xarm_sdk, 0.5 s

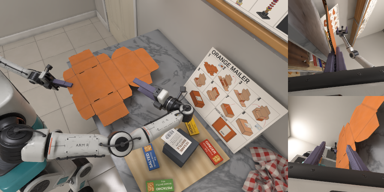R 546 -268 977, -4 99 -9, 27 -8 -96, 71. L 359 75 856, 39 -91 13, -20 5 98, 3. Base. Camera 148 -666 1694, 42 39 -82, 67 -74 0
right.set_servo_cartesian([546.3, -267.9, 976.5, -95.5, -15.2, 4.0])
right.set_gripper_position(468)
left.set_servo_cartesian([359.2, 74.6, 855.6, 82.6, -9.1, 24.1])
left.set_gripper_position(18)
base.move(0.0, 0.0, 0.0)

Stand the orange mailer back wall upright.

right.set_servo_cartesian([543.8, -267.2, 976.5, -95.5, -15.2, 4.0])
left.set_servo_cartesian([359.9, 73.7, 893.2, 76.6, -15.2, 25.4])
left.set_gripper_position(0)
base.move(0.0, -0.1, 0.0)
